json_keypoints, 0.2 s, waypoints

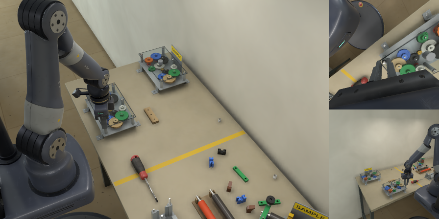R 286 160 909, 0 -1 -100, 32 95 -1, 16. Base. Camera 78 -800 1907, 31 65 -70, 90 -44 -1
{"arm": {"points": [286.6, 161.1, 1029.4, 280.4, 143.1, 909.6, 291.8, 177.2, 909.3]}, "base": [0.0, 0.0, 0.000]}

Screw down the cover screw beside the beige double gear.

{"arm": {"points": [287.0, 160.9, 1029.0, 288.8, 142.2, 909.2, 283.2, 177.7, 908.9]}, "base": [0.0, 0.2, 0.000]}
